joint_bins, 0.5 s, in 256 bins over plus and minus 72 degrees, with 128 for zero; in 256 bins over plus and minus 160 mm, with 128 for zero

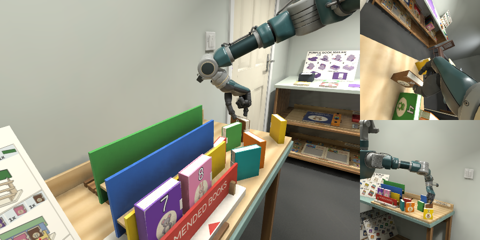R joints 83 44 -110 69 83 -105 138, 496 -367 122, -29 11 -95, -46 -88 4, 20, tips 15 22 124, 15 72 125, 7 43 74, -10 41 66, -22 39 60. Torso joints 787. Base. Camera 219 344 373, 59 -74 -34, -79 -61 -5

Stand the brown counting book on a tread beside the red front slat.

125 127 128 125 127 130 128 35 128 132 128 128 124 128 128 128 128 128 128 128 128 128 128 128 128 128 128
